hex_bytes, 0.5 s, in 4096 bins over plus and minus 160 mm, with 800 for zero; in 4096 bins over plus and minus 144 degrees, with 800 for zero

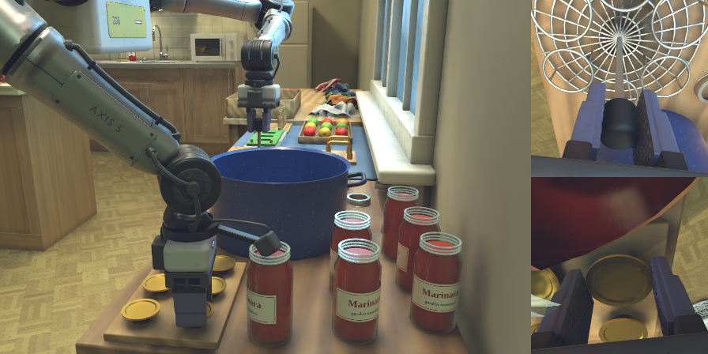R -95 337 559, 0 100 1, 0 1 -100, 50. L -17 212 1177, 0 100 0, 97 0 -26, 25. Base. Camera 378, 0 28 96, 100 0 0

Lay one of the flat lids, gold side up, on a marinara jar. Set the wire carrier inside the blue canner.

9827FC3268008008008657FA80929F800800800FF7800800800
